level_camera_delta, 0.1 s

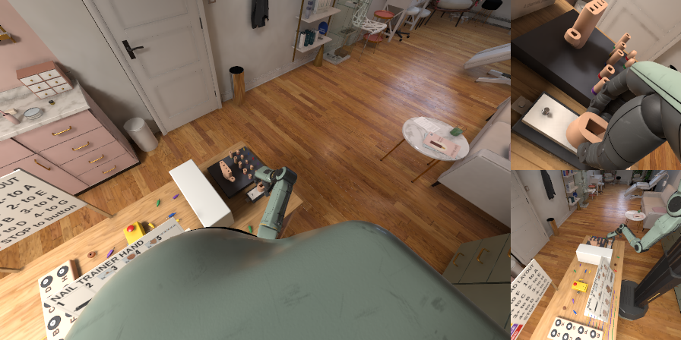R 37 890 478, -1 100 0, -63 0 78, 34, tips 20 28 149, 31 81 150, 8 81 150, -14 52 68. Base. Head -38 57. Camera 1794, 0 84 54, 100 0 0

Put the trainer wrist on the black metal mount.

R500502500500500500485t502519496i499490497m500492497r500500500 B500500500
